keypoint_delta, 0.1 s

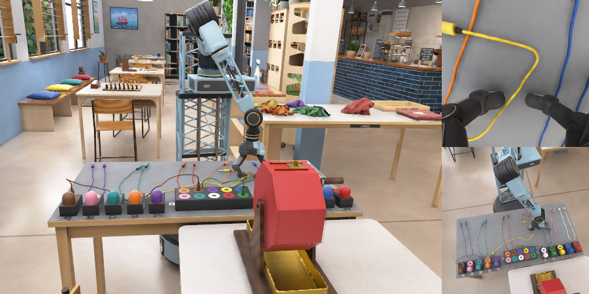R 158 602 1444, 2 100 -4, 99 -1 14, 29, tips 0 -28 158, 30 124 157, 0 25 160, -30 124 157. Base. Camera 614, 1 31 95, 100 -4 0

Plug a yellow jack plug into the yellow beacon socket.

R500500500504499500496499499t500500500i500500500m500500500r500501500
